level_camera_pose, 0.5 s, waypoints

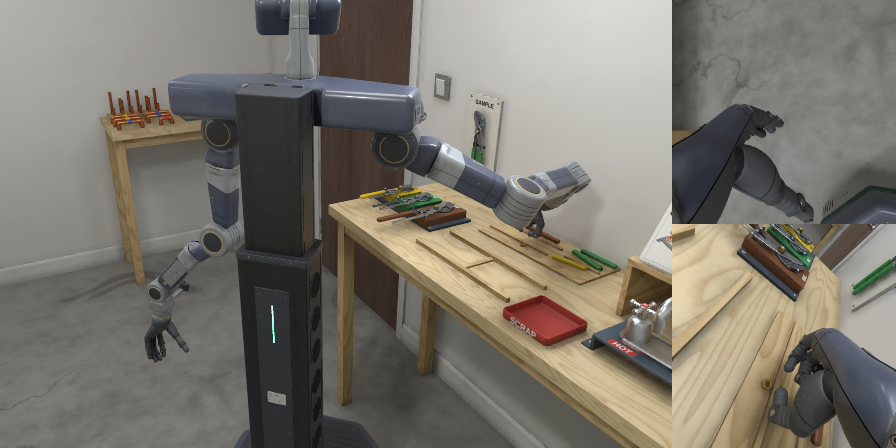R 544 719 1522, 0 100 1, -47 0 88, 11, tips 17 29 107, 18 66 108, 6 43 74, -10 40 66, -22 39 59. L -504 1115 1506, 42 88 -22, 79 -48 -39, 96, tips 15 12 123, 21 -106 124, 4 -106 125, -13 -107 122, -28 -104 102. Base. Camera 1612, 0 41 91, 100 0 0
R636680631500600501453500588011t500500500i500500500m500500500r500500500l500500500 L374779627542588478579452461096t500500500i500500500m500500500r500500500l500500500 B500500500

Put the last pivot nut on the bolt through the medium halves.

R635690630500600500455500589011t500499499i500499499
